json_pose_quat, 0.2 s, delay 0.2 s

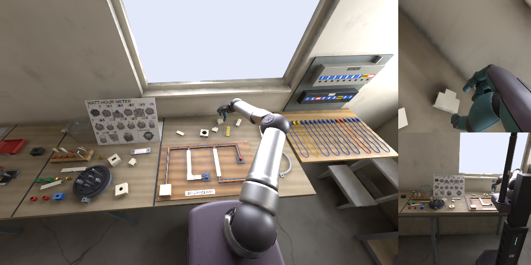R 785 -83 899, 0 0 -100, 97 26 0, 29, tips 15 16 125, 15 77 125, 7 44 74, -10 40 66, -21 39 60. Base. Head -4 51. Camera 20 147 1672, 63 -4 -77, -7 -100 0
{"arm": {"position": [0.785, -0.083, 0.899], "rotation": [0.001, -0.609, -0.793, 0.002], "gripper": 0.029, "thumb": [0.015, 0.016, 0.125], "index": [0.015, 0.077, 0.125], "middle": [0.007, 0.044, 0.074], "ring": [-0.010, 0.040, 0.066], "little": [-0.021, 0.039, 0.060]}, "base": [0.000, 0.000, 0.000], "head": [-0.070, 0.884]}

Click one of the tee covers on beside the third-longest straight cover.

{"arm": {"position": [0.784, -0.082, 0.888], "gripper": 0.026, "thumb": [0.015, 0.021, 0.124], "index": [0.015, 0.073, 0.125]}}
